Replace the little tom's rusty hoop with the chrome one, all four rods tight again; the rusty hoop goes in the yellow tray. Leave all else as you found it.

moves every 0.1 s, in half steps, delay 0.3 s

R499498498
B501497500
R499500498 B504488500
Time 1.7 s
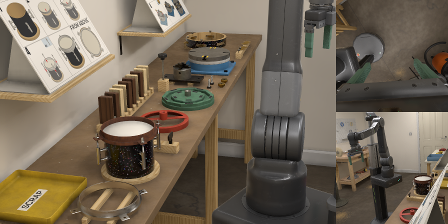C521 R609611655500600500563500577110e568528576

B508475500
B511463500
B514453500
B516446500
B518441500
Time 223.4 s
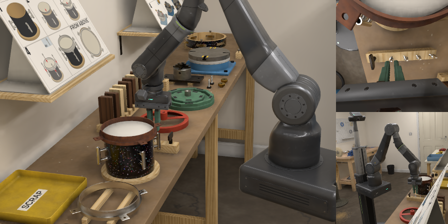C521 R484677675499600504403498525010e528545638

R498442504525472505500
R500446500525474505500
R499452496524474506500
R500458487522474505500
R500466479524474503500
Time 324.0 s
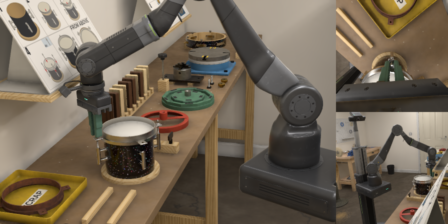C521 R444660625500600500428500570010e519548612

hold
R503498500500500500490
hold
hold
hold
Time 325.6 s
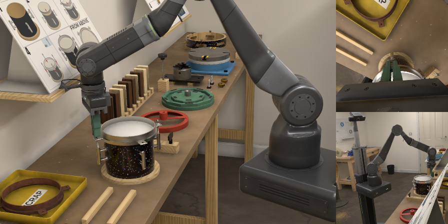C521 R444660625500600500473500596004e519548612

R503498500500604500500
R501498502500606500500
R501498502500606500500
R503498500500606500500
R503498500501606502500
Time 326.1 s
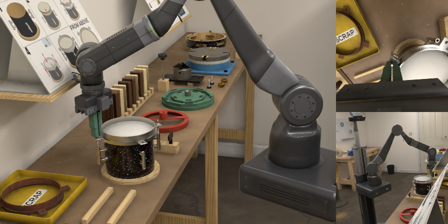C521 R444660625500600500565500576004e519548612

R503498500501606502500
R501498502500598500510
R501498502498562501506
hold
R503498500500504500500
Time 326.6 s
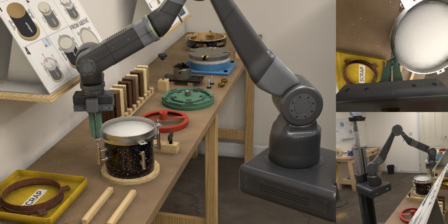C521 R444660625500600501599500488004e519548612

hold
hold
R503498500501492502500
R503498500501456502500
R503498500500416500500
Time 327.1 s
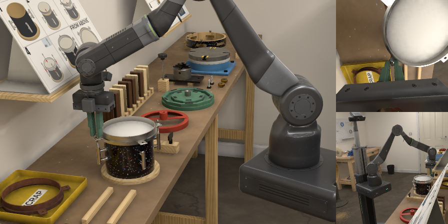C521 R444660625501600500595499470010e519549612

R501498502500398500500
R501498502500396500500
R503498500500394500500
R503498500500394500500
R503498500500394500500
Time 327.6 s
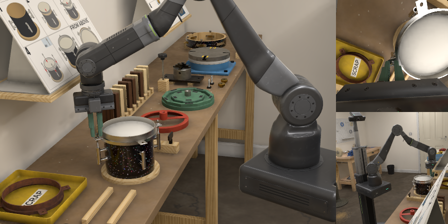C521 R444660625500600501595500530010e519548612

R503498500500394500500
R503498500500394500500
R503498500500394500500
R503498500500394500500
R503498500500396500500
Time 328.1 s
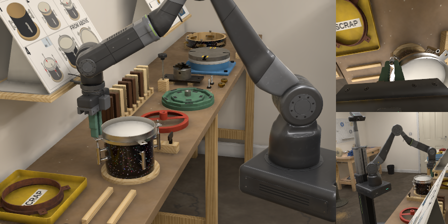C521 R444660625500600500528500596010e519548612

R503498500500396500500
R503498500500394500500
R503498500500394500500
R503498500500402500500
R503498500500438500500
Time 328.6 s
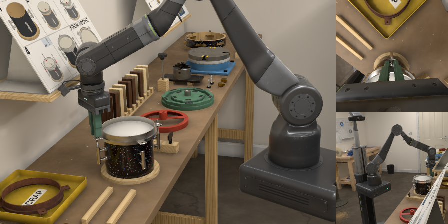C521 R444660625500600500436500577010e519548612

hold
R503498500500496500500
R503498500500500500490
hold
hold
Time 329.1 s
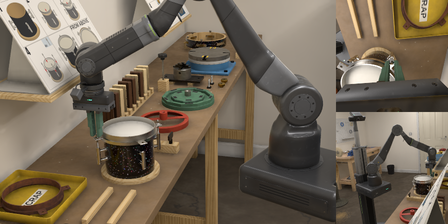C521 R444660625500600500405500530010e519548612

hold
hold
hold
R501498502501506502500
R501498502501544502500
R501500502500584503500
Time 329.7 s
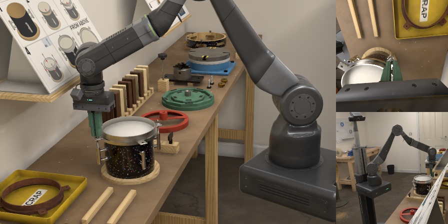C521 R444660625501600500405501530004e519549612

R501500502498602501500
R501498502500606500500
R501498502500606500500
R501500502500606500500
R501498502500606500500
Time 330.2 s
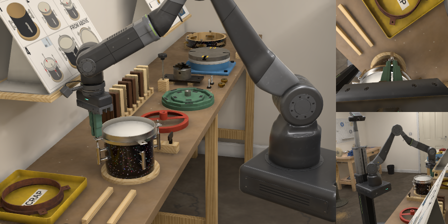C521 R444660625500600500439500579004e519548612

R501498502500606500500
R501498502501606502500
R501500502501606502500
R501498502500604500500
R501498502500604500500
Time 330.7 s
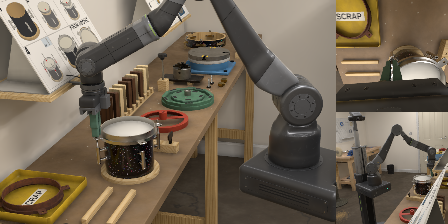C521 R444660625500600500532500595004e519548612

R501498502501606502500
R501500502501606502500
R501498502498606501500
R501498502500598500510
R501498502501562502506
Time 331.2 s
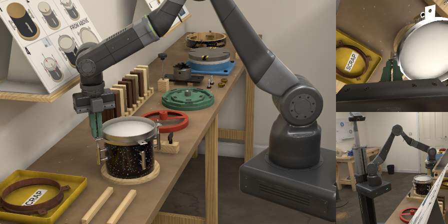C521 R444660625500600501596500527004e519549612

R501498502501524502500
hold
hold
hold
R504498499500492500500
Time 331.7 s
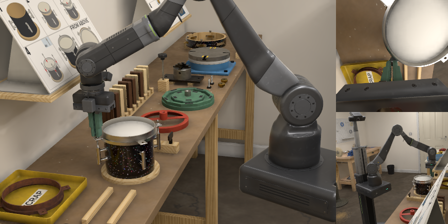C521 R444660625500600500595500469014e519549612

R504498499500456500500
R503498500500416500500
R503498500500398500500
R503498500500394500500
R503498500500394500500
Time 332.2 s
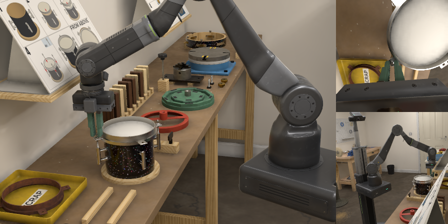C521 R444660625500600500600500491010e519548612

R503498500500394500500
R503498500500394500500
R503498500500394500500
R503498500500396500500
R503498500500396500500
